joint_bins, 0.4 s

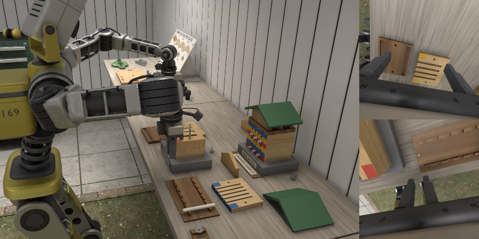R joints 110 41 -117 116 -83 71 -106, 388 -150 112, 1 1 -100, -6 -100 -1, 18. L joints 102 46 -109 84 -80 81 -53, 509 270 131, 0 0 -100, 100 2 0, 110. Torso joints 435. Base. Camera 85 -1072 666, 31 86 -41, 94 -33 1

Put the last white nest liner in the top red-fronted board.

128 195 107 144 103 130 80 43 127 128 128 128 127 127 128 255 130 128 128 128
